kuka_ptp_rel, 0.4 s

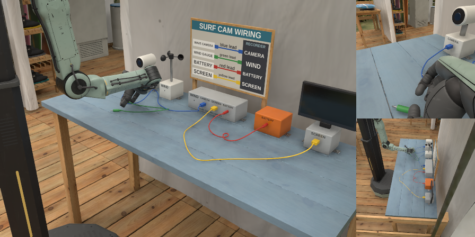R joints -10 1 89 49 -90 -42, 380 242 837, -52 26 -82, 45 89 0, 10, tips 22 36 129, 23 77 131, 8 52 90, -13 49 79. Torso joints 747. Base. Camera -137 -1259 1491, 43 80 -42, 88 -48 0

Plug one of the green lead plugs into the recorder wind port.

PTP_REL {A1 -3.11, A2 -3.12, A3 0.78, A4 -2.68, A5 5.45, A6 -3.86}
GRIP(10.2)
